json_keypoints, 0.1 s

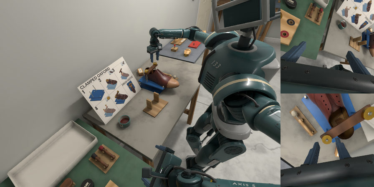R 452 -398 1041, 1 0 -100, 68 73 1, 43. L 332 412 1077, 56 -48 -68, -29 -88 38, 110. Base. Camera 272 640 1634, 23 -71 -66, -97 -23 -9
{"right": {"points": [451.0, -398.5, 1161.0, 431.0, -421.3, 1040.7, 473.8, -375.5, 1041.3]}, "left": {"points": [265.6, 469.8, 1158.8, 313.4, 355.3, 1101.9, 351.0, 469.5, 1052.4]}, "base": [0.0, 0.0, 0.000]}

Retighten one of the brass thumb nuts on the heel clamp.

{"right": {"points": [452.1, -398.0, 1155.0, 431.5, -421.6, 1035.0, 473.5, -375.1, 1035.0]}, "left": {"points": [265.6, 469.7, 1159.0, 313.4, 355.2, 1102.1, 351.0, 469.4, 1052.6]}, "base": [0.1, 0.2, 0.000]}
